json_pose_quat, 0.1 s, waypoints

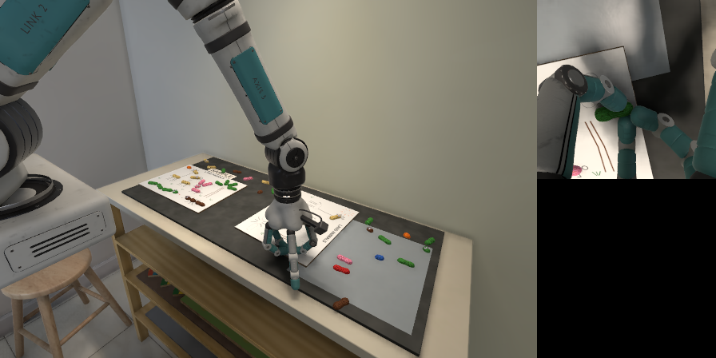R 451 -295 17, 3 -9 -100, -34 93 -10, 11, tips 0 -14 133, 104 -34 136, 7 10 131, -8 12 133, -104 -34 136. Base. Camera -5 -543 453, 74 52 -43, 58 -81 3
{"arm": {"position": [0.451, -0.295, 0.017], "rotation": [0.008, -0.174, 0.984, -0.048], "gripper": 0.011, "thumb": [0.000, -0.014, 0.133], "index": [0.104, -0.034, 0.136], "middle": [0.007, 0.010, 0.131], "ring": [-0.008, 0.012, 0.133], "little": [-0.104, -0.034, 0.136]}, "base": [0.000, 0.000, 0.000]}

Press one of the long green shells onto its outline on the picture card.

{"arm": {"position": [0.450, -0.295, 0.018], "rotation": [0.009, -0.172, 0.984, -0.047], "gripper": 0.009, "thumb": [0.000, -0.012, 0.132], "index": [0.104, -0.033, 0.137], "middle": [0.007, 0.010, 0.132], "ring": [-0.007, 0.010, 0.132]}}
